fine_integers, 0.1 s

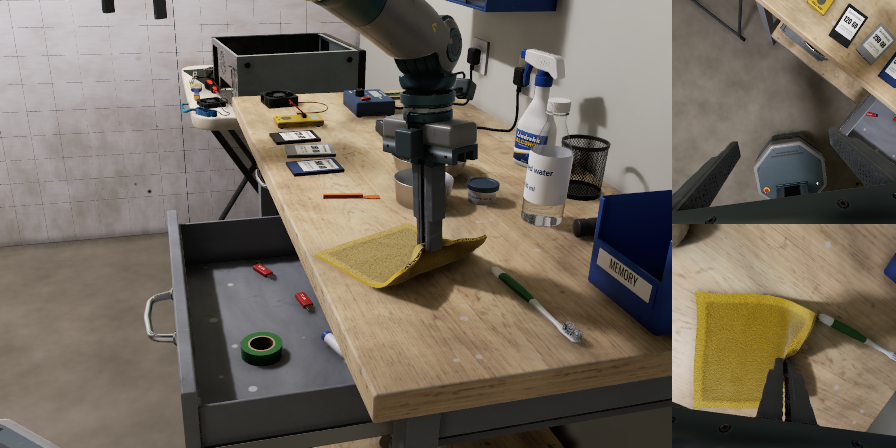R 410 -762 203, -5 -12 -99, -37 -92 13, 4. L 603 -39 432, 0 0 -100, 0 -100 0, 128. Camera -381 -1073 603, 79 46 -41, 51 -86 2
41033,-76229,20309,29612,-5664,-423,402,60282,-3871,43216,-31394,-10,31,12800

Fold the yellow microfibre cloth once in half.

42686,-72206,21412,27989,-5359,-851,337,60325,-3937,43179,-31402,-11,25,12800
